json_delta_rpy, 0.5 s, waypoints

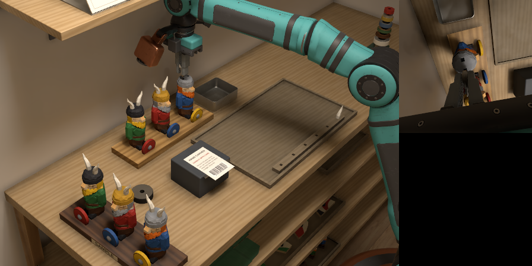R 815 244 183, -1 0 -100, -99 -11 1, 10. Base. Camera -241 1190 1043, 57 -55 -61, -68 -73 3

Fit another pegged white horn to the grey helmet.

{"arm": {"position": {"x": 0.0, "y": 0.0, "z": -10.0}, "rotation": {"roll": 0.0, "pitch": -0.1, "yaw": 0.0}, "grip": 0.00}, "base": {"forward": -0.3, "left": -1.1, "turn_left": 0.0}}
